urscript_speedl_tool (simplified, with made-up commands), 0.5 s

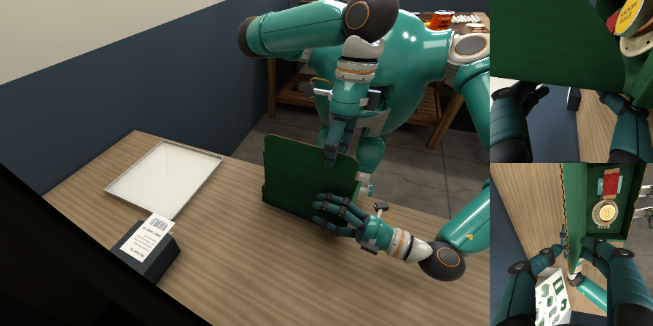R 150 317 353, -10 98 -18, 51 21 83, 28, tips 0 -23 146, 12 21 147, -12 22 147. L 139 472 330, -84 0 53, 7 99 12, 69, tips 0 44 146, 12 -43 147, -12 -43 147. Base. Camera 576, -6 67 74, 100 8 0

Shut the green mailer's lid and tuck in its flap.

right: speedl(in_tool([0.000, 0.000, 0.000, 0.00, 0.00, 0.00]), a=5)
right: rq_move(224)
right: set_thumb([0.000, 0.015, 0.001])
right: set_index([0.000, -0.016, 0.000])
right: set_middle([0.000, -0.014, 0.000])
left: speedl(in_tool([0.000, 0.000, 0.000, 0.00, 0.00, 0.00]), a=5)
left: rq_move(113)
left: set_thumb([0.000, 0.000, 0.000])
left: set_index([0.000, 0.000, 0.000])
left: set_middle([0.000, 0.000, 0.000])
set_base([0.000, 0.000, 0.000])
